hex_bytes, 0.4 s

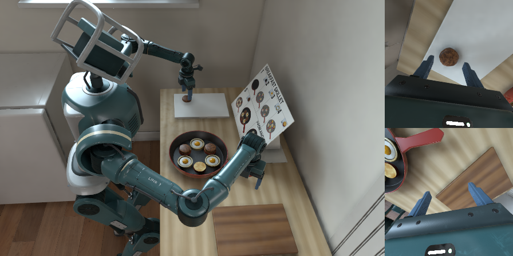R 225 925 661, 1 100 1, 90 0 -44, 90. L 1 1010 1289, 0 100 1, 41 1 -91, 70. Base. Camera 1068, 2 70 71, 100 -3 0

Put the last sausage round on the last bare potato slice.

8008008008008008002EA812810939800800800795800800800
